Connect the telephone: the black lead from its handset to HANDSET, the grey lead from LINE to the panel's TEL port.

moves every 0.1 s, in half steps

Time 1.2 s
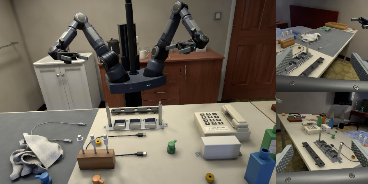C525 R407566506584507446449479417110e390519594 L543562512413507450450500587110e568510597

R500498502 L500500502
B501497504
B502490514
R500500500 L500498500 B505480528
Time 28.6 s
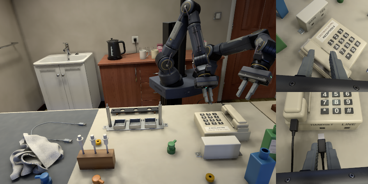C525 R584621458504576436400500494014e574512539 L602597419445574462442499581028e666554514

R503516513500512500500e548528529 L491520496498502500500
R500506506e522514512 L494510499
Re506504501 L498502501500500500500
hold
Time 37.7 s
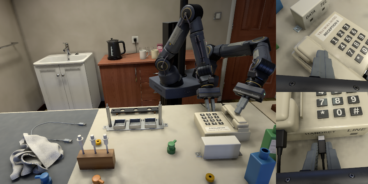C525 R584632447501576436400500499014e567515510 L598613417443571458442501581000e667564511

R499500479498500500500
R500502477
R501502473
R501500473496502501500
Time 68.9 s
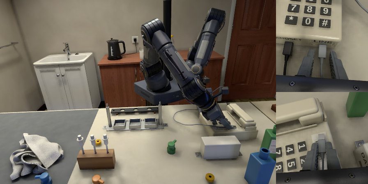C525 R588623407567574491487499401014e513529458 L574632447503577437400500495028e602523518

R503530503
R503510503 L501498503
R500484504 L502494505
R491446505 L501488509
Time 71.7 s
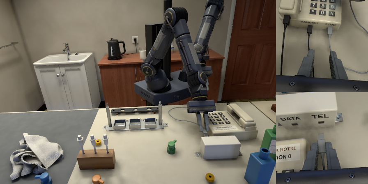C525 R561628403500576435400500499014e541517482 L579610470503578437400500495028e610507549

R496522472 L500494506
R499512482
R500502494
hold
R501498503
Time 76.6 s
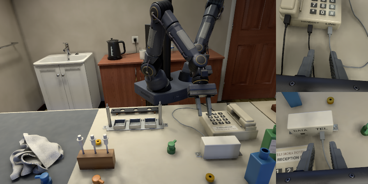C525 R561607406500575434400500499028e525509488 L579609471503578437400500495028e610506550

R501478509
hold
hold
hold
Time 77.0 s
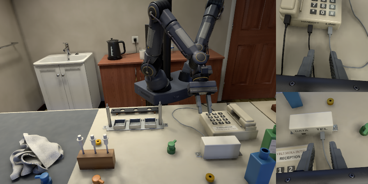C525 R561606407500575434400500499028e522509489 L579609470503578437400500495028e610506550

hold
hold
hold
hold
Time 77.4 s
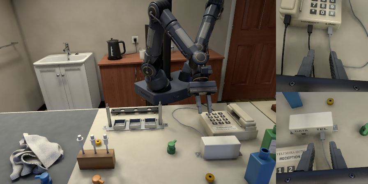C525 R561606407500575434400500499028e522509489 L579609470503578437400500495028e610506550

hold
hold
hold
hold
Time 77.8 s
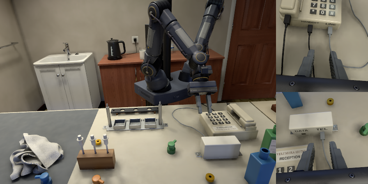C525 R561606407500575434400500499028e522509489 L579609470503578437400500495028e610506550

done
